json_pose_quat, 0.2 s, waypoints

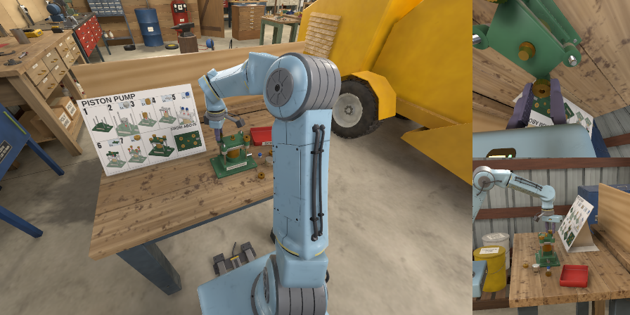R 559 4 151, 0 0 -100, -83 55 0, 27. Base. Camera 16 153 572, 67 -28 -69, -38 -92 0
{"arm": {"position": [0.559, 0.004, 0.151], "rotation": [0.000, -0.473, 0.881, -0.001], "gripper": 0.027}, "base": [0.000, 0.000, 0.000]}

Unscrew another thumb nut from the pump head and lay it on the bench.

{"arm": {"position": [0.558, -0.002, 0.151], "rotation": [0.001, -0.659, 0.752, -0.001], "gripper": 0.018}}
